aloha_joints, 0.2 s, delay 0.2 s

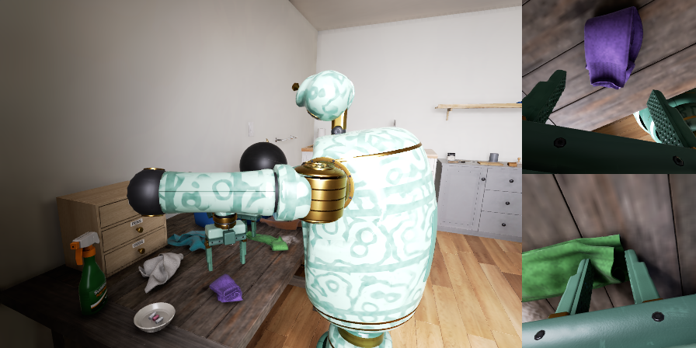R joints 75 49 -83 81 105 -94 -23, 524 -330 15, -6 -1 -100, 99 -10 -6, 35. L joints 102 31 -108 123 109 -89 77, 381 99 111, 0 -1 -100, -66 -75 1, 90. Torso joints 278. Base. Camera -47 774 539, 41 -89 -19, -91 -42 0
[1.780, 0.543, -1.880, 2.139, 1.896, -1.546, 1.335, 0.82, 1.304, 0.849, -1.450, 1.412, 1.834, -1.640, -0.402, 0.32, 0.278, 0.000, 0.000, 0.000]

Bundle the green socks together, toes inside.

[1.782, 0.542, -1.880, 2.137, 1.899, -1.547, 1.334, 0.82, 1.298, 0.844, -1.451, 1.404, 1.831, -1.635, -0.408, 0.29, 0.277, 0.000, 0.000, 0.000]
